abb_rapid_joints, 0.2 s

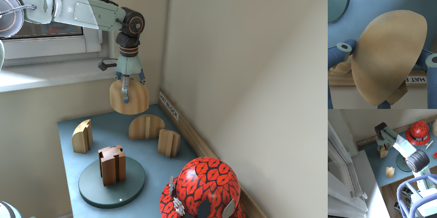R joints 21 12 84 4 73 -44, 456 -172 220, 0 -1 -100, 93 37 0, 48, tips 0 -47 147, 22 15 144, -17 15 143. Torso joints 159. Base. Camera -171 -589 685, 75 33 -57, 45 -89 9
MoveAbsJ [21.5,12.2,84.2,3.9,72.8,-43.7], vmax, fine, tool0;
g_MoveTo 48.4;
Set_thumb [0.0,-46.8,146.7];
Set_index [22.3,15.0,143.8];
Set_middle [-17.4,14.9,143.5];
Set_torso [159.2];
Set_base [0.0,0.0,0.0];

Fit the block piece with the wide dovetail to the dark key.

MoveAbsJ [25.9,4.7,95.3,4.5,70.0,-35.2], vmax, fine, tool0;
g_MoveTo 33.4;
Set_thumb [0.0,-15.0,138.5];
Set_index [22.8,-2.0,140.3];
Set_middle [-14.9,-6.9,136.7];
